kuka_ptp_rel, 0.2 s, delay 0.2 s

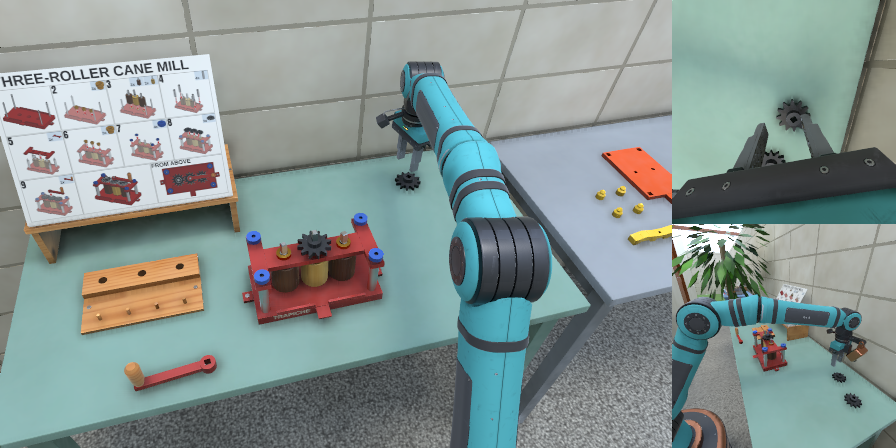R joints 37 25 73 0 82 64, 740 -506 96, 0 1 -100, 98 -19 0, 47. Camera 127 289 869, 51 -47 -72, -65 -76 4

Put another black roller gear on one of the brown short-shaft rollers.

PTP_REL {A1 0.10, A2 0.26, A3 0.74, A4 0.00, A5 -1.01, A6 -0.10}
